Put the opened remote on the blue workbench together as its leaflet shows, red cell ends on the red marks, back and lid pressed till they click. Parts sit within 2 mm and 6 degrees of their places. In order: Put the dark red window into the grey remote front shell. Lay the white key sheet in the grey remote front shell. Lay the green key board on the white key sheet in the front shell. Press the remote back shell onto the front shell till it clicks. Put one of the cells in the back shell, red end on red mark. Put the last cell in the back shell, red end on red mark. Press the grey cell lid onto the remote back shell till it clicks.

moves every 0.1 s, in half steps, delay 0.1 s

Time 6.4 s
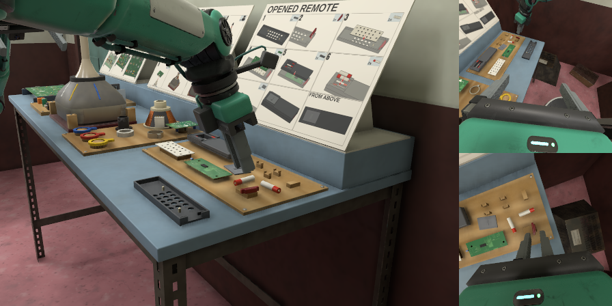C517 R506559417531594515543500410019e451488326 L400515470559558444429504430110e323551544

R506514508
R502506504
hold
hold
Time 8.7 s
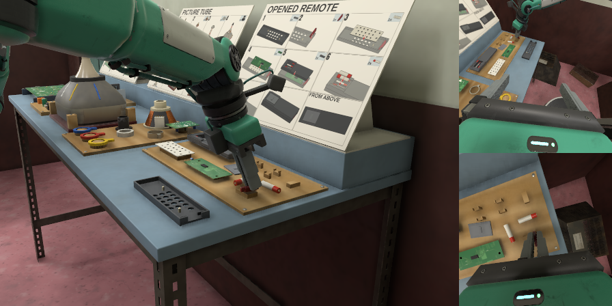C517 R508565419532594515544500410007e452490329 L400515469559558444429504430110e323551544

R498474501
R498484501
R498492501
hold
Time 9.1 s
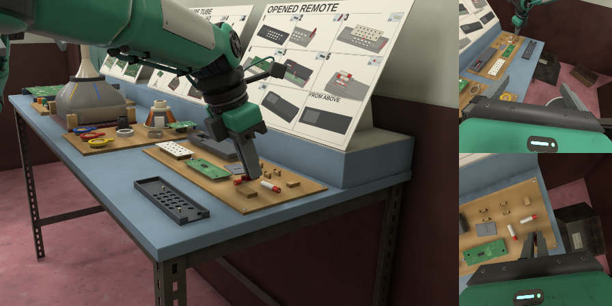C517 R508561419532594515544500410007e452489328 L400515469559558444429504430110e323551544

hold
hold
R493492495
R485486487500498500500
R469480473500494500500
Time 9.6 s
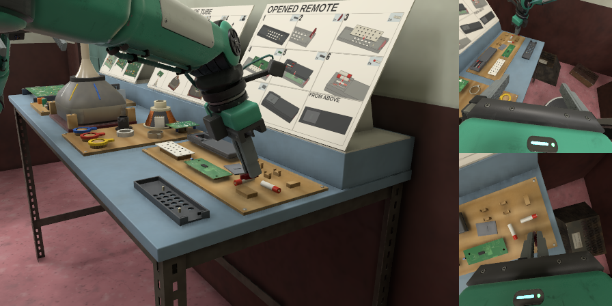C517 R507560418532594515544500410007e451488327 L400515469559558444429504430110e323551544

R453480459500490500500
R438486446500488500500
R431494440500488500500e466490426
R434504443501488502500
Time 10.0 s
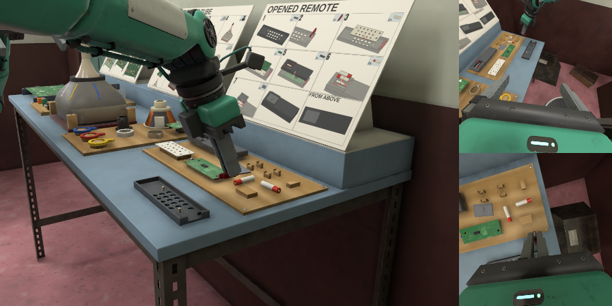C517 R495557408531593518551499414007e445486312 L400515469559558444429504430110e323551544

R443512452501488502500
R458526465
R473532477500496500500
R486528489
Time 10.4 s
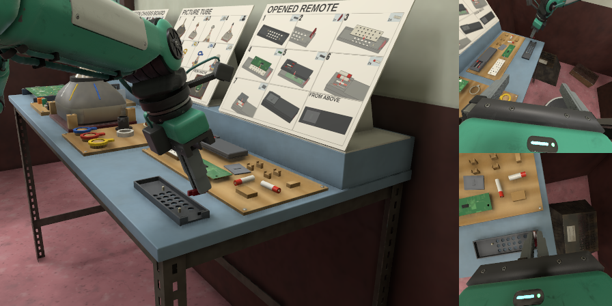C517 R486562400529593520556500417007e440488303 L400515469559558444429504430110e324552544

R493518495500498500500
R495508498
hold
hold
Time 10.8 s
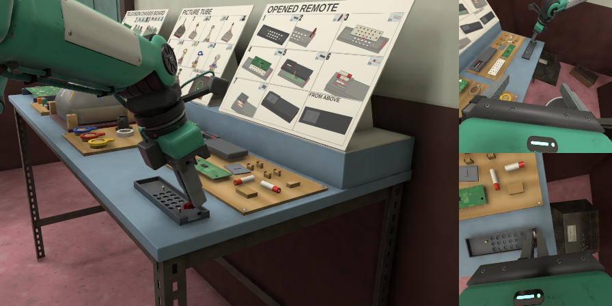C517 R485565399529593520557500418007e439489303 L400515469559558444429504430110e324552544

hold
R499500503
R497504504
R495508504
R495510504
R495510503
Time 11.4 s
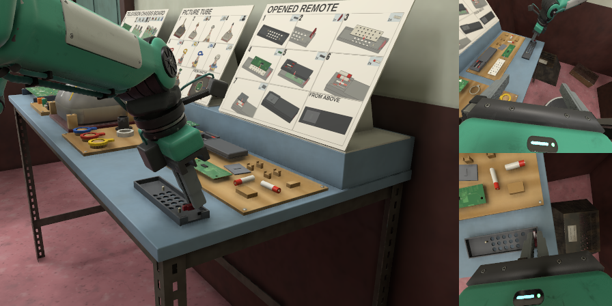C517 R485566400529593520557500418007e440490304 L400515469559558444429504430110e324552544

R496508502
R497504499
R497502499
hold
